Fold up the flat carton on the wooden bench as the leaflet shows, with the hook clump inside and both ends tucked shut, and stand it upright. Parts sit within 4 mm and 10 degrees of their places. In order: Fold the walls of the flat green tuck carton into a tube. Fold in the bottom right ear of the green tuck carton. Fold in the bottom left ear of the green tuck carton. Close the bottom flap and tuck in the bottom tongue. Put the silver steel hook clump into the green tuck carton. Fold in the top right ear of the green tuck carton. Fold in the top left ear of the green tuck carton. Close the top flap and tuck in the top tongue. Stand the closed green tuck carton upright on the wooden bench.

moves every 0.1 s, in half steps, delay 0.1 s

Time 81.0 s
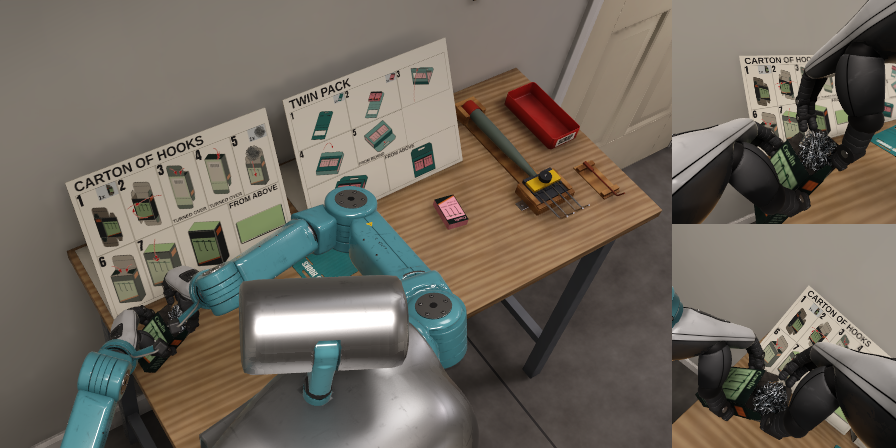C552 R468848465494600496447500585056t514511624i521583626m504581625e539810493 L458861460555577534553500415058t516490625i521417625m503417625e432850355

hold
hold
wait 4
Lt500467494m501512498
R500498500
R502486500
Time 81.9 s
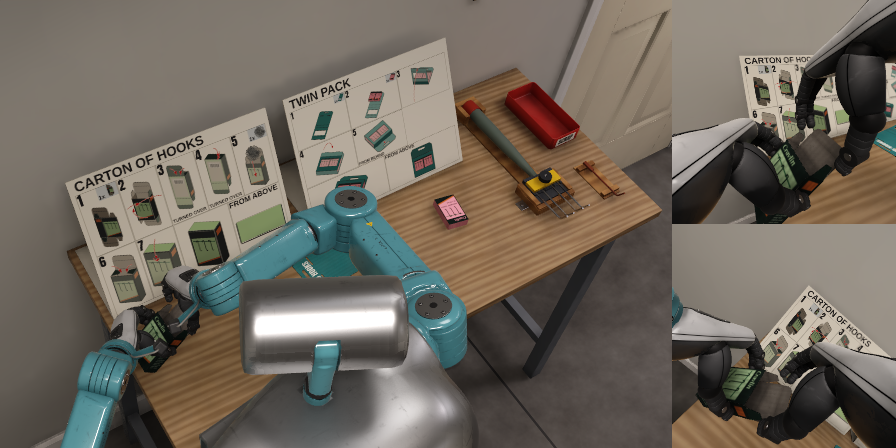C552 R468848465494600496447500585064t515507624i521587626m504586625e539810493 L458861460555577534553500415058t515490625i521417625m504417625e432850355

R504474502
R504468502e499468508
R504468502e499456510
R504480502e499470506
hold
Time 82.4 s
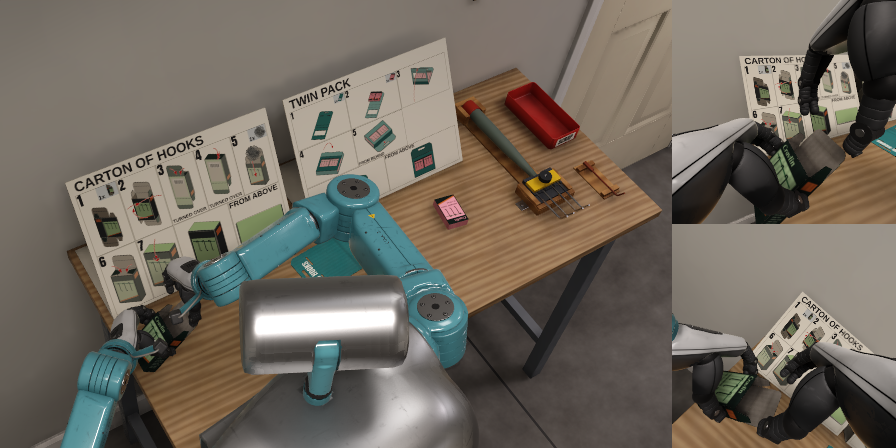C552 R469841466494600496447500585064t515507624i521587626m504586625e539803495 L458861459555577534553500415058t514490624i521417625m504417626e432850355

R500500500
hold
R502498500t500504500i500499500m500497500
R514490503502492504500t500509500i500494500m500492500 Lt503467493i499519497m500513497
R523482507503484508500t500513500i500490500m500488500
R522486504503476510500t500512500i500490500m500488500
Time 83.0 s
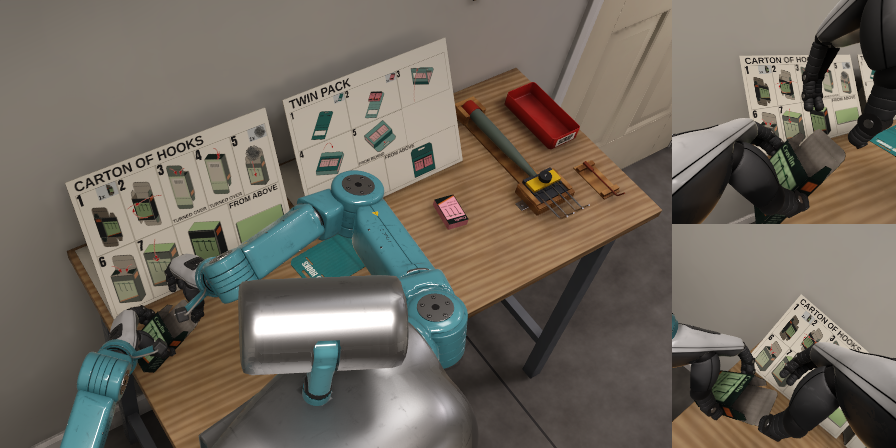C552 R471839466491600497442497582050t515515624i521581626m504579625e543802496 L458861459555577534553500415058t515490624i521417625m504417625e432850355

R514498498505470513500t500510500i500489500m500488500
R511506493505468513500t500509500i500487500m500488500
R509508493505468513500t500509500i500486500m500488500
R509508493504468515500t500510500i500487500m500495500
R511508491504468515500t500509500i500492500m500495500
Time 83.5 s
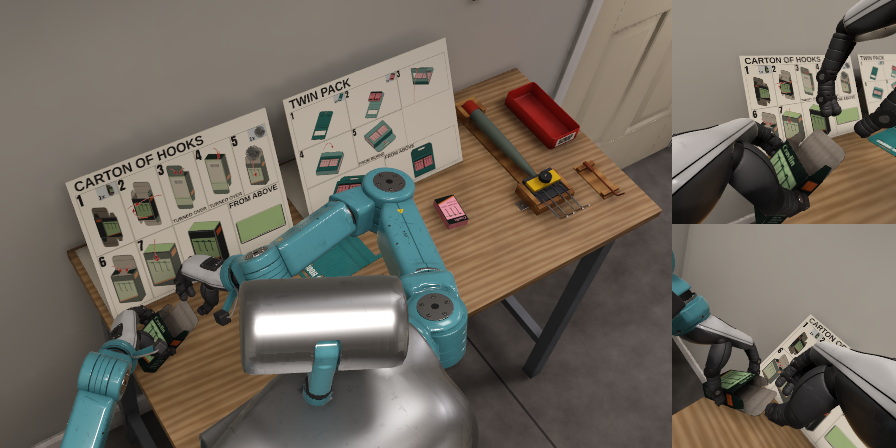C552 R474840465480598497422486561018t515529625i521563626m504562625e558805500 L458861459555577534553500415058t515490624i521417625m503417625e432850355

R511506491504468515500t500504500i500496499m500497500e560504504
R509508493504468515500t500500499i500498499m500499500e560502502
R509508493504468515500t500505498i500496498m500497499e560504500
R509508493504466515500t500502500i501500500m500499500e559504498
R511508491504466515500e557502496
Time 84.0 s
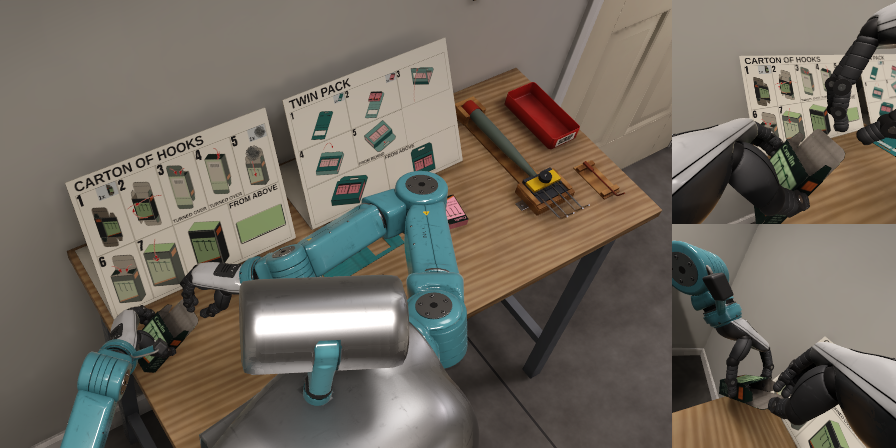C552 R476842463469595494410472534006t516536623i521556625m504558625e573806500 L458861459555577534553500415058t515490624i521417625m503417625e432850355

R511508493504468515500i500502501e553500494
R509508493504468515500e547498493
R507510493504468515500e539494494
R507508493504468515500e533492495
R509508495504466515500
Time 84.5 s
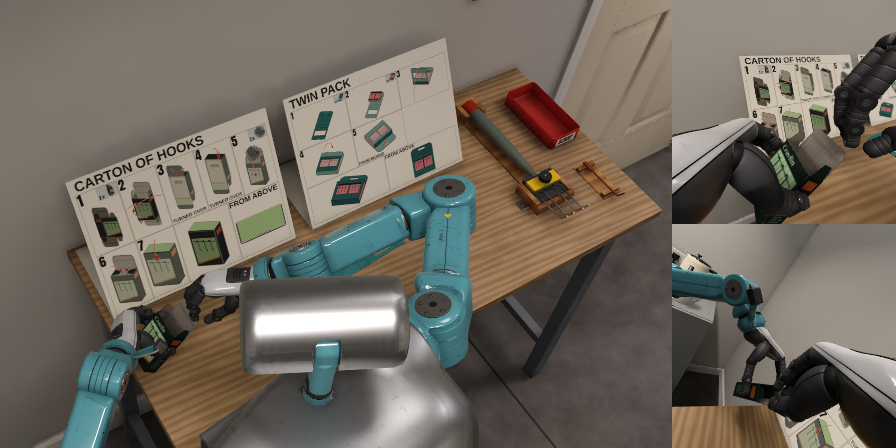C552 R478844460459590488409459505008t515535624i521558626m504558625e585805498 L458861460555577534553500415058t515490624i521417625m503417625e432850355

R509508493504466515500
R509508493504468515500
R507508493504468515500
R507508493504468515500
R507508493505468513500
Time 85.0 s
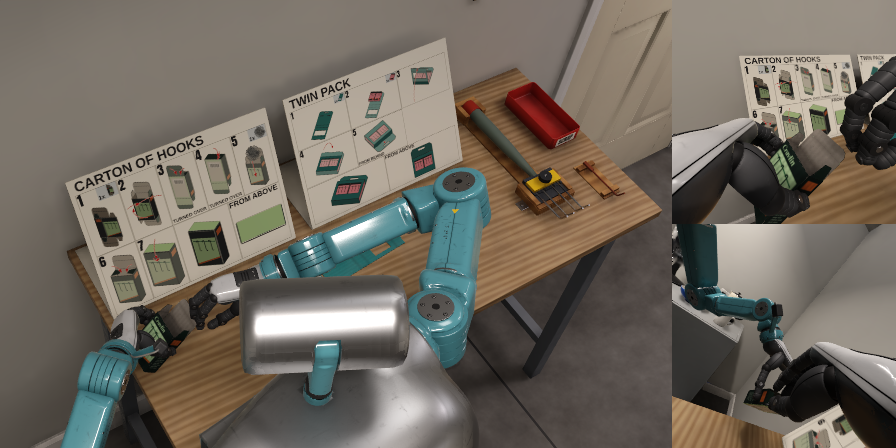C552 R480846458452585478418448476008t516535624i521558626m504558625e587798499 L458861460555577534553500415058t515490624i521417625m503417625e432850355

R505510492505468513500
R499518492503472510500
R495524489503476508500
R495518491502486504500
hold
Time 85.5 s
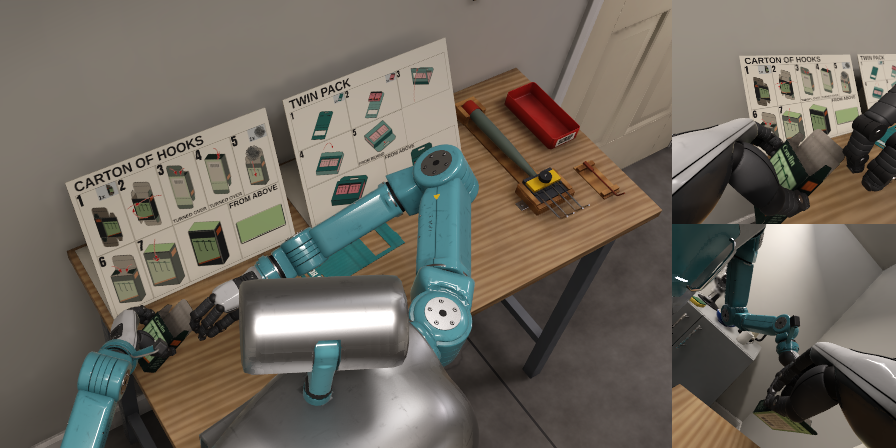C552 R480850456450581470431442457008t516535624i521558626m504558625e577789501 L458861460555577534553500415058t515490624i521417625m503417625e432850355

R500500498500500500500
hold
R498502500
R484516496498498498500
R472528495
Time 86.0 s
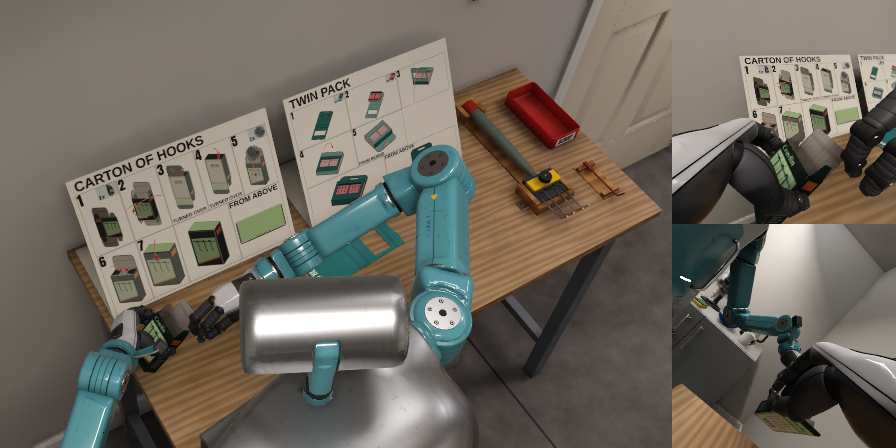C552 R478851455451581469431442457008t516535624i521558626m504558625e575790502 L458861459554577534553500415058t515490624i521417625m503417625e432850355

R469522507
R474510521
R477504530 Lt501468494
R476504532
R477508524
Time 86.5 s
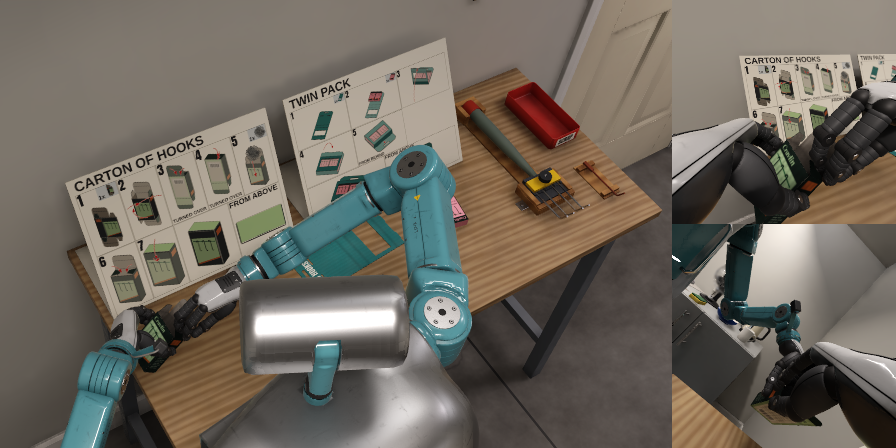C552 R471855460451581468431442457008t516535624i521558626m504558625e567791502 L458861460554577534553500415058t515490624i521417625m503417625e432850355

R478510514
R483512504
R490508503
R500492514
R509476527
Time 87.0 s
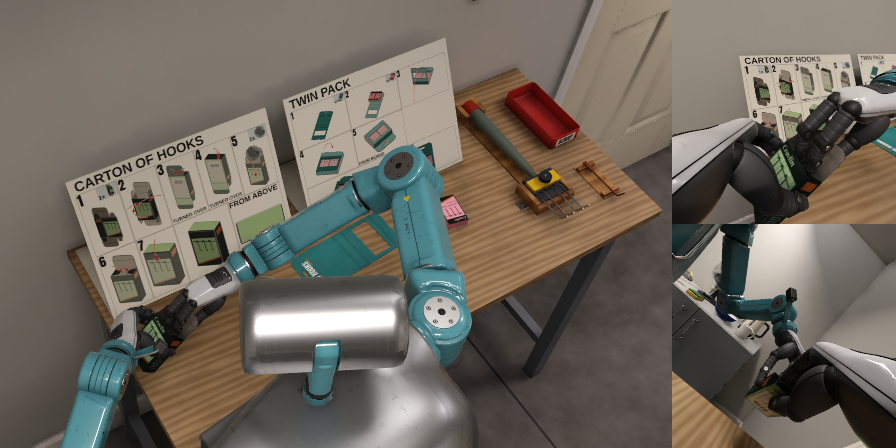C552 R468856463451581468431442457008t516535624i521558625m504558625e564791502 L458861459555577534553500415058t514490624i521417625m503417625e432850355

R505472543
R494478554
R478488556e482492498
R469500547e474514499
R472514521e474524499
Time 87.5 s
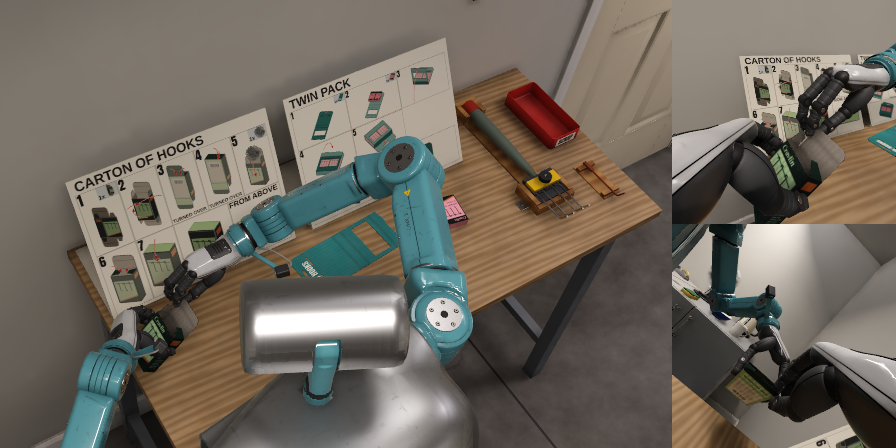C552 R465852476451581468431442457008t516535624i521558625m504558625e561787501 L458861459554577534553500415058t514490624i521417625m503417625e432850355

R481520494
R499516470
R517510456
R519508458
R512510467
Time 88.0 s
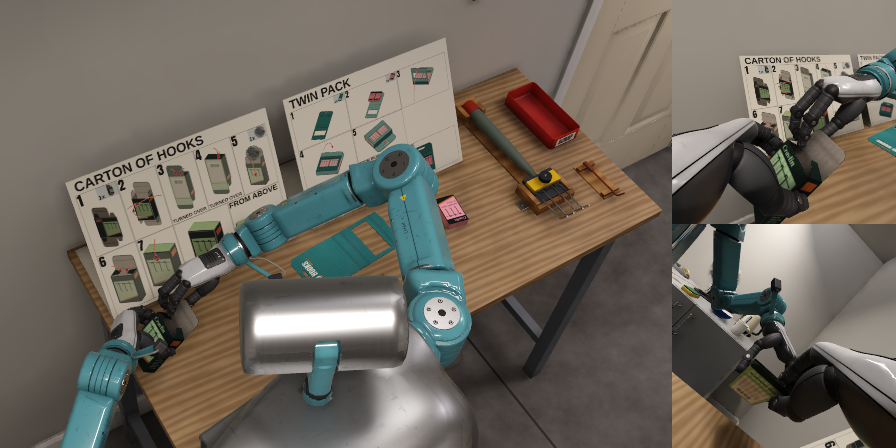C552 R465855469451581469431442457008t516535624i521558625m504558625e562791502 L458861459555577534553500415058t514490624i521417625m503417625e432850355

R503512476 Lt503467494
R501506486
R517486496
R532464503500500498500
R526456503502500496500
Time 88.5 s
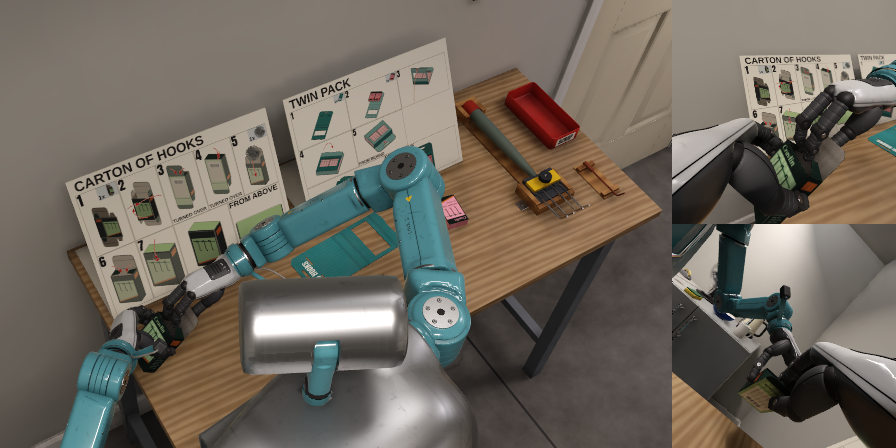C552 R469853466452582469431442457008t516535624i521558625m504558625e566790502 L458861460555577534553500415058t514490624i521417625m503417625e432850355

R506460499505500492500
R487476493507500489500
R475490485507498487500
R476498483505498490500
R479502488t499500500
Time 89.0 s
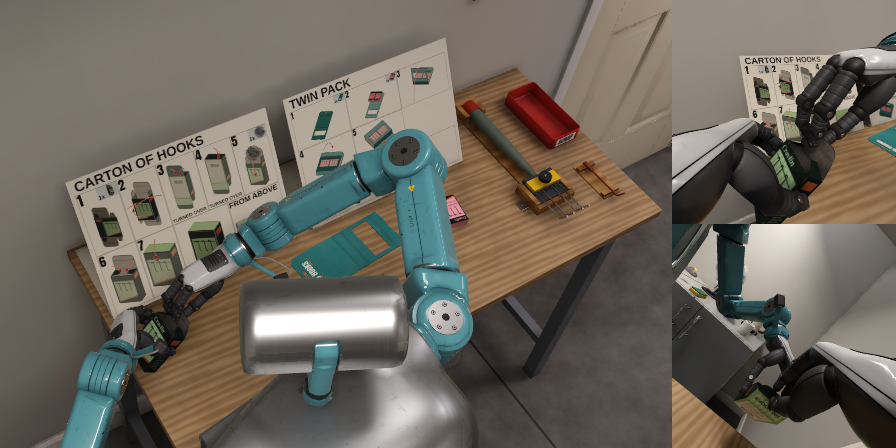C552 R466848464459587473426451453008t515535624i521558625m504558625e561780501 L458861459555577534553500415058t514490624i521417625m503417625e432850355

R487502493
hold
hold
hold
R490494495495500506500
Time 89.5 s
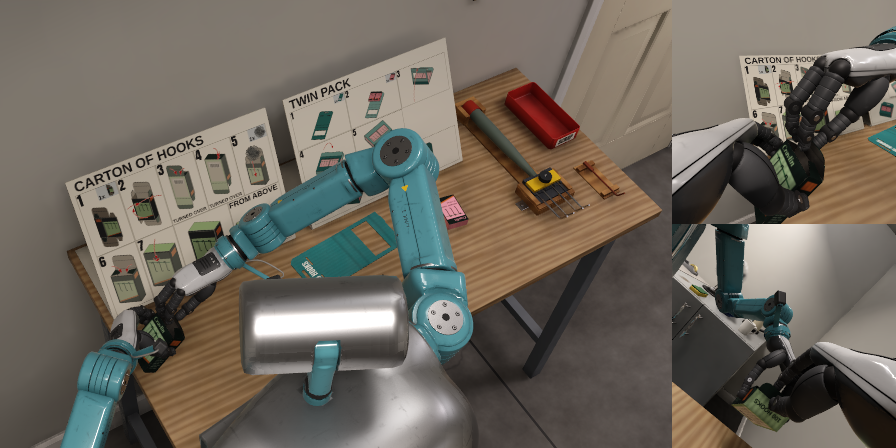C552 R465848463459587473426451453008t515535625i521558625m504558625e560780501 L458861459555577534553500415058t514490624i521417625m503417625e432850355

R481488488493500511500
R475492485493500511500
R477502485495500510500
R481510488
R485512490498500502500
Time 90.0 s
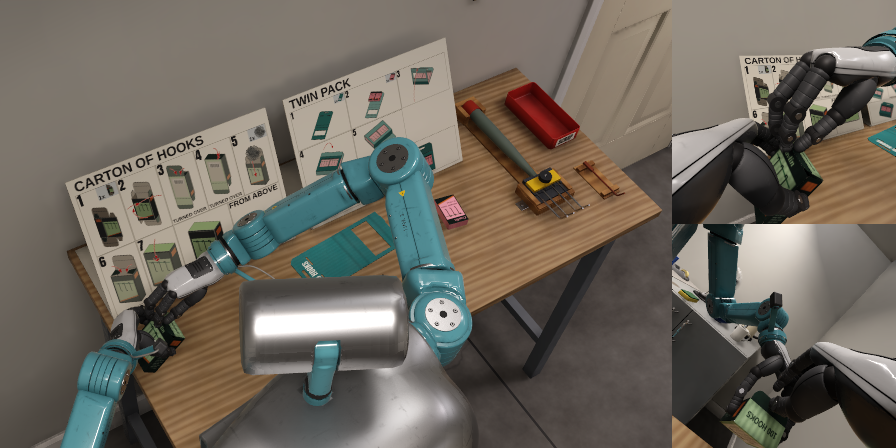C552 R459848459453582469430443456008t515535625i521558625m504558625e558788501 L458861459555577534553500415058t514490624i521417625m503417625e432850355

R489512493t501501499
R492512495
R496512498
R500512498
Rt500497501
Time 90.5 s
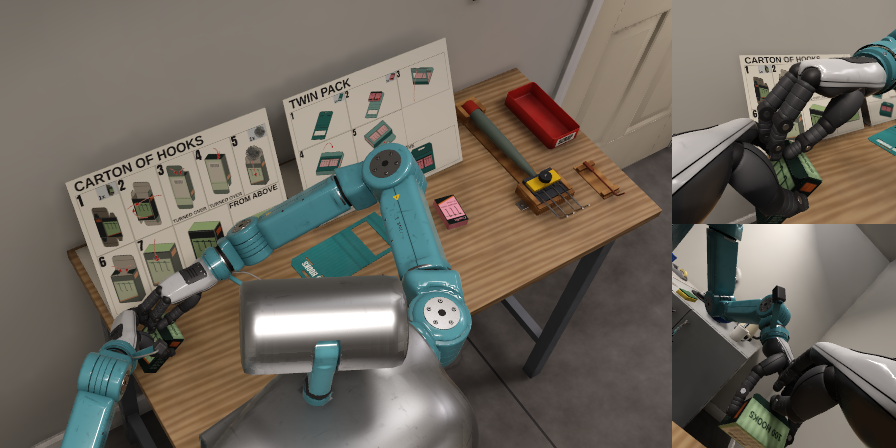C552 R457850458453582468431443456005t516538623i521558625m504558625e556790501 L458861459555577534553500415058t513490624i521418625m503417625e432850355

R500508500 Lt505467494i500519498
Rt499495502
R502506500t499494502
hold
R502504500t499493503
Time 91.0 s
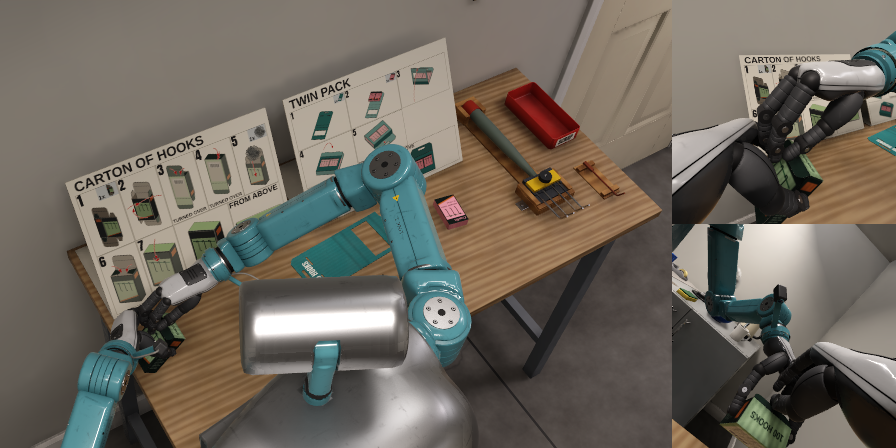C552 R458850458452582468431443456004t515539623i521558625m504558625e556791501 L458861460555577534553500415058t514490624i521417626m503417625e432850355

R502498500t499492503
R504492502
R511484507t499492502
R519480512502500498500
R524478517505500492500t500496500
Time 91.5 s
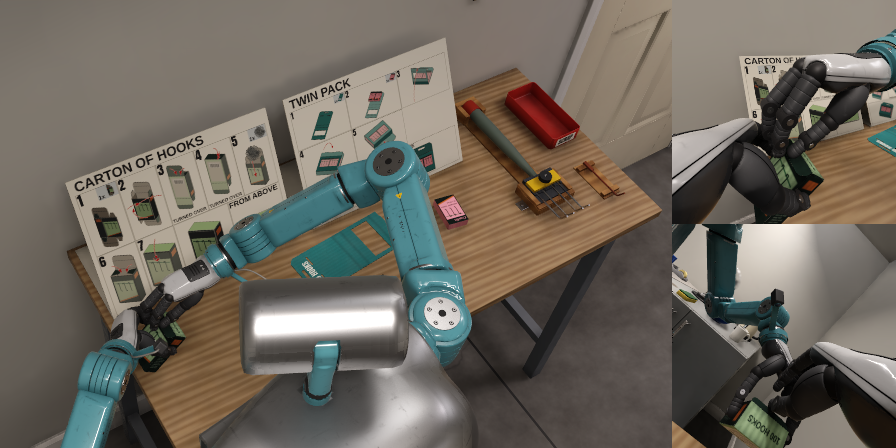C552 R460847460453583469430444456012t514532626i521558625m504558625e559787501 L458860460555577534553500415058t516490624i521417626m503417625e432850355

R526482517510500485500
R525488515512500481500t501503499
R519492512512500481500t501505499
R517492510512500481500 Lt501467493
R515494510510500483500
